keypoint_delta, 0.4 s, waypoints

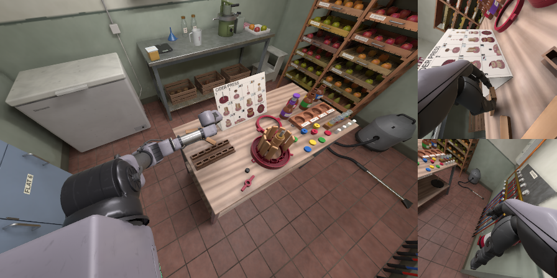R 427 287 -374, 0 100 0, 91 0 42, 96, tips 15 -12 123, 26 105 124, 5 106 125, -16 106 122, -40 102 103. L 35 698 634, -21 91 35, -76 8 -65, 15, tips 14 -24 124, 22 -65 126, 5 -44 69, -11 -41 62, -27 -38 56. Base. Head 65 54. Camera 789, 0 81 59, 100 0 0

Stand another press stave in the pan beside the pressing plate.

R500500500 L490420516512498509489500490t501496499i500503499m500500500r500500500l500500500
